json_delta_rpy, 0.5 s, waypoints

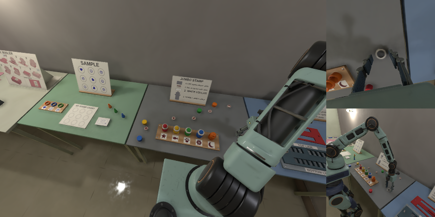R 398 -320 41, 0 0 -100, 1 -100 0, 57. Base. Camera -9 149 772, 57 11 -81, 19 -98 0

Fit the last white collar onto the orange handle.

{"arm": {"position": {"x": -0.3, "y": -0.4, "z": -17.5}, "rotation": {"roll": -0.1, "pitch": -0.4, "yaw": 0.0}, "grip": 0.11}, "base": {"forward": -0.1, "left": 0.0, "turn_left": 0.0}}
